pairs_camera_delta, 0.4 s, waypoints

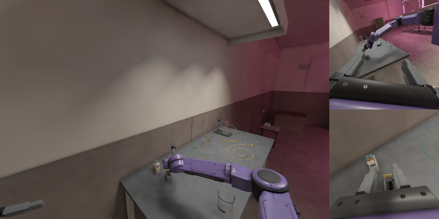R 19 340 782, -22 37 90, 96 -6 26, 39. L -340 301 308, 91 -2 42, 34 61 -71, 94. Base. Camera 1487, 0 -97 -23

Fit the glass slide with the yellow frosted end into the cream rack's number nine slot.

R: position x=+1 y=+24 z=+16 rotation rx=-0.5 ry=+0.8 rz=+0.2 | L: position x=+0 y=+0 z=+0 | base forward=+0 left=+0 turn_left=+0.0
